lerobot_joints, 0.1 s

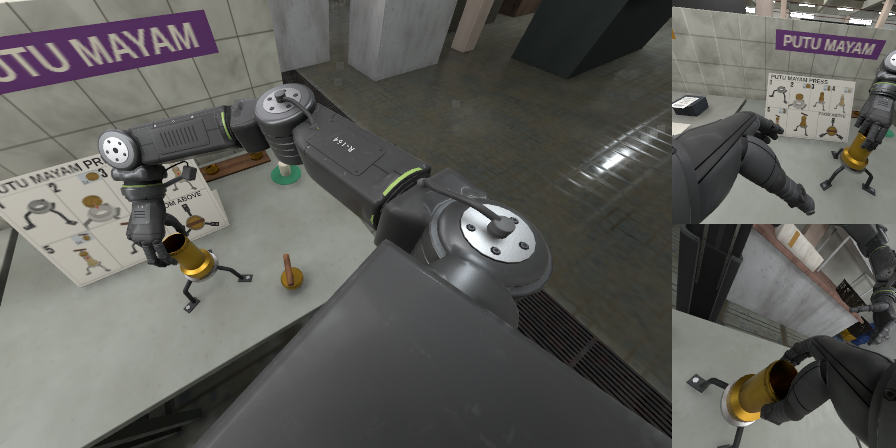R joints 90 13 -101 61 134 -79 -92, 516 9 195, -1 1 -100, -68 73 1, 56, tips 13 5 104, 20 74 106, 5 74 105, -9 33 56, -18 33 50. L joints 22 101 -34 127 110 -20 38, 442 272 281, 6 -71 -71, -100 -9 1, 81, tips 13 10 103, 18 -89 104, 3 -90 105, -11 -90 102, -24 -88 86. Torso joints 785. Base. Camera 103 -51 624, 38 -42 -82, -74 -68 0
{"right_j1.pos": 89.9, "right_j2.pos": 12.8, "right_j3.pos": -101.3, "right_j4.pos": 61.3, "right_j5.pos": 133.5, "right_j6.pos": -78.9, "right_j7.pos": -92.1, "right_grip.pos": 70, "right_thumb_x.pos": 12.6, "right_thumb_y.pos": 4.9, "right_thumb_z.pos": 104.5, "right_index_x.pos": 19.5, "right_index_y.pos": 73.9, "right_index_z.pos": 105.5, "right_middle_x.pos": 4.8, "right_middle_y.pos": 74.1, "right_middle_z.pos": 105.4, "right_ring_x.pos": -8.7, "right_ring_y.pos": 33.5, "right_ring_z.pos": 55.8, "right_little_x.pos": -18.1, "right_little_y.pos": 33.1, "right_little_z.pos": 49.7, "left_j1.pos": 21.8, "left_j2.pos": 101.5, "left_j3.pos": -33.9, "left_j4.pos": 126.6, "left_j5.pos": 109.5, "left_j6.pos": -19.9, "left_j7.pos": 38.2, "left_grip.pos": 100, "left_thumb_x.pos": 12.6, "left_thumb_y.pos": 10.3, "left_thumb_z.pos": 103.3, "left_index_x.pos": 17.7, "left_index_y.pos": -89.0, "left_index_z.pos": 104.3, "left_middle_x.pos": 3.3, "left_middle_y.pos": -89.5, "left_middle_z.pos": 105.3, "left_ring_x.pos": -10.6, "left_ring_y.pos": -90.1, "left_ring_z.pos": 102.1, "left_little_x.pos": -23.6, "left_little_y.pos": -87.9, "left_little_z.pos": 85.7, "t1.pos": 785.4, "forward.pos": 0.0, "left.pos": 0.0, "turn_left.pos": 0.0}

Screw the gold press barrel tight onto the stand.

{"right_j1.pos": 90.2, "right_j2.pos": 13.3, "right_j3.pos": -101.5, "right_j4.pos": 62.4, "right_j5.pos": 133.2, "right_j6.pos": -77.7, "right_j7.pos": -90.6, "right_grip.pos": 47, "right_thumb_x.pos": 12.6, "right_thumb_y.pos": 11.7, "right_thumb_z.pos": 104.5, "right_index_x.pos": 20.0, "right_index_y.pos": 68.0, "right_index_z.pos": 105.5, "right_middle_x.pos": 4.8, "right_middle_y.pos": 67.2, "right_middle_z.pos": 105.5, "right_ring_x.pos": -8.7, "right_ring_y.pos": 33.4, "right_ring_z.pos": 55.8, "right_little_x.pos": -17.7, "right_little_y.pos": 33.2, "right_little_z.pos": 49.3, "left_j1.pos": 21.8, "left_j2.pos": 101.5, "left_j3.pos": -33.9, "left_j4.pos": 126.7, "left_j5.pos": 109.5, "left_j6.pos": -19.9, "left_j7.pos": 38.2, "left_grip.pos": 100, "left_thumb_x.pos": 12.6, "left_thumb_y.pos": 10.3, "left_thumb_z.pos": 103.3, "left_index_x.pos": 17.8, "left_index_y.pos": -89.0, "left_index_z.pos": 104.3, "left_middle_x.pos": 3.3, "left_middle_y.pos": -89.5, "left_middle_z.pos": 105.3, "left_ring_x.pos": -10.6, "left_ring_y.pos": -90.1, "left_ring_z.pos": 102.1, "left_little_x.pos": -23.6, "left_little_y.pos": -87.9, "left_little_z.pos": 85.7, "t1.pos": 785.4, "forward.pos": 0.1, "left.pos": 0.1, "turn_left.pos": 0.0}
